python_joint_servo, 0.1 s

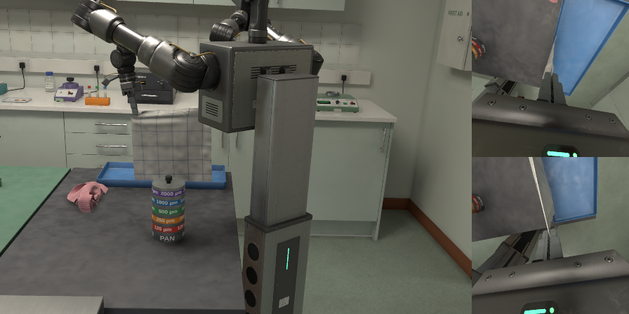R joints 115 1 -94 132 -65 13 168, 314 -3 330, -2 9 -100, 82 -57 -7, 2. L joints 120 33 -126 108 -61 30 -141, 478 239 309, -18 -13 -97, 82 -56 -8, 2. Torso joints 896. Base. Camera -1247 1080 743, 75 -59 -30, -60 -80 5
right.servo_j([2.006, 0.025, -1.648, 2.299, -1.143, 0.227, 2.934])
right.gripper.move(0.002)
left.servo_j([2.086, 0.568, -2.192, 1.879, -1.058, 0.529, -2.459])
left.gripper.move(0.002)
torso.move(0.896)
base.move(0.000, 0.000, 0.000)

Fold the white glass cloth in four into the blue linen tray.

right.servo_j([1.977, 0.068, -1.696, 2.279, -1.163, 0.195, 2.849])
right.gripper.move(0.000)
left.servo_j([2.044, 0.515, -2.187, 1.796, -1.037, 0.519, -2.485])
left.gripper.move(0.000)
